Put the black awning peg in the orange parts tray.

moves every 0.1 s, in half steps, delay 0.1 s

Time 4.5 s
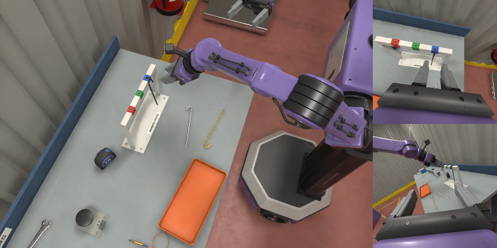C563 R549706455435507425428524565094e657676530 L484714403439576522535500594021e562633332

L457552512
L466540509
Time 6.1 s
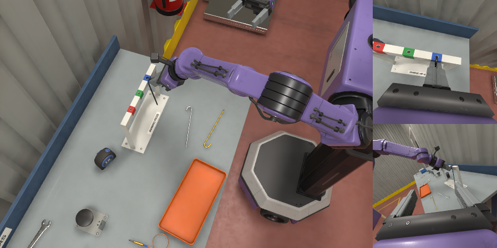C563 R549706455435507425428524565094e657676530 L473727406438575523534500594004e553641339

L498492499508500523500e514482515
L500482500509500526500e518480509
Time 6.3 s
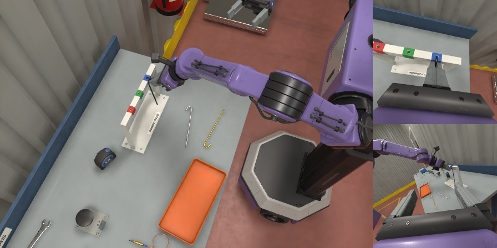C563 R549706455435507425428524565094e657676530 L473727406436574523534500594004e554641339

L502466501509500519500
L502446501505500510500
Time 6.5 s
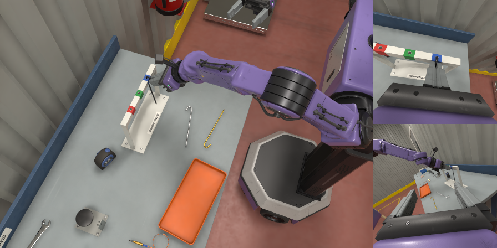C563 R549706455435507425428524565094e657676530 L473725406431568525534500594004e555639340

L502428501
L502400501
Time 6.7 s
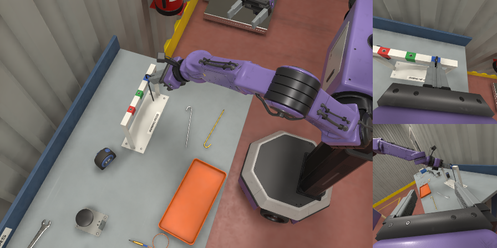C563 R548706455435507425428525565094e657676530 L473721406429566526534499594004e557638340

L502380501499500502500
L502366501
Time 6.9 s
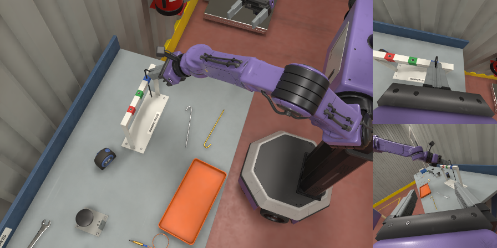C563 R548706455435507425428524565094e657676530 L473713406429565526534499594004e560635339

L502364501
L501368498
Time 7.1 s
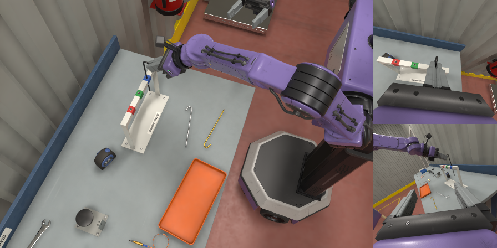C563 R549706455435507425428524565094e657676530 L473700406428565526534500594004e565631335

L501378498
L500398500
